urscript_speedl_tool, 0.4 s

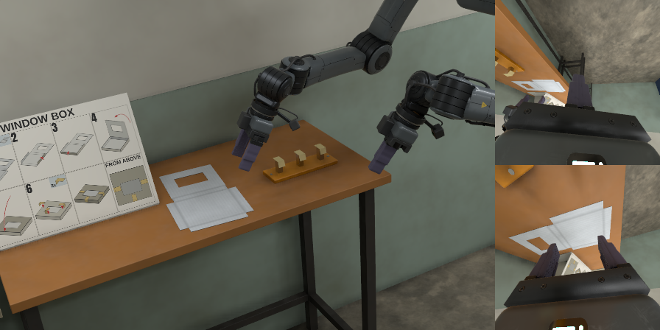R -89 795 1611, -47 87 -11, 22 0 -98, 74. L 223 764 1449, -53 85 -2, 3 0 -100, 0. Base. Camera 1709, -4 45 89, 100 9 0

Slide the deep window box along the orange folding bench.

speedl(in_tool([-0.030, 0.009, 0.175, 0.00, 0.00, 0.00]), a=5) # right
rq_move(54) # right
speedl(in_tool([0.000, 0.000, 0.000, 0.00, 0.00, 0.00]), a=5) # left
rq_move(251) # left
set_base([0.000, 0.000, 0.000])
